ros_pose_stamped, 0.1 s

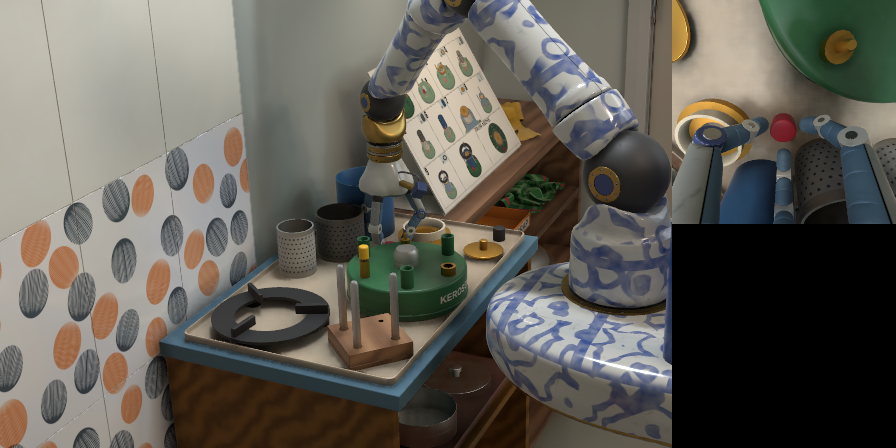R 514 -196 834, 0 0 -100, 83 56 0, 40, tips 0 -28 146, 24 15 147, -24 14 146. Base. Camera -292 1380 1610, 46 -80 -39, -88 -48 -6
pose: {position: {x: 0.5136, y: -0.1957, z: 0.8340}, orientation: {x: -0.470, y: -0.883, z: 0.001, w: 0.000}}
gripper: {position: 0.0405}
thumb: {thumb_x: 0.0000, thumb_y: -0.0282, thumb_z: 0.1463}
index: {index_x: 0.0244, index_y: 0.0145, index_z: 0.1469}
middle: {middle_x: -0.0244, middle_y: 0.0139, middle_z: 0.1463}
base: {forward: 0.0000, left: 0.0000, turn_left: 0.000}

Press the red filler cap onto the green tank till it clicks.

pose: {position: {x: 0.5124, y: -0.1957, z: 0.8239}, orientation: {x: -0.470, y: -0.883, z: 0.001, w: 0.000}}
gripper: {position: 0.0411}
thumb: {thumb_x: 0.0000, thumb_y: -0.0283, thumb_z: 0.1463}
index: {index_x: 0.0245, index_y: 0.0147, index_z: 0.1469}
middle: {middle_x: -0.0252, middle_y: 0.0140, middle_z: 0.1462}
base: {forward: -0.0001, left: 0.0000, turn_left: 0.000}
